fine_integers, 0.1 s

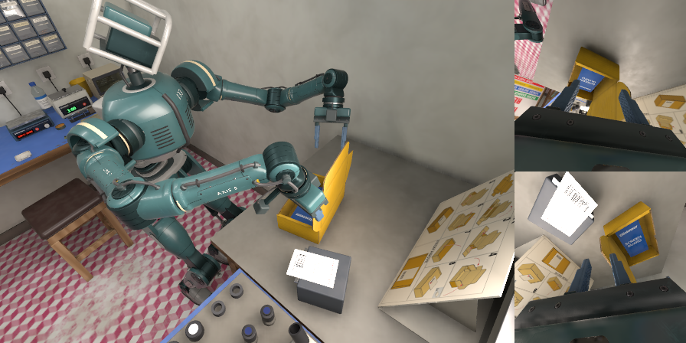R 624 -107 206, 16 34 -93, -91 42 0, 35. L 563 219 157, 11 -52 -85, 98 21 0, 72. Base. Camera 784 -533 729, -44 62 -65, 87 48 -12
62445,-10692,20566,-15098,23641,2940,3474,56306,21946,15711,16766,20755,-4760,7163,0,0,0

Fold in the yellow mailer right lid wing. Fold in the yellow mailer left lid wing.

62456,-10708,20560,-15093,23648,2951,3474,59858,23532,17915,15970,21059,-4692,7013,1,1,1
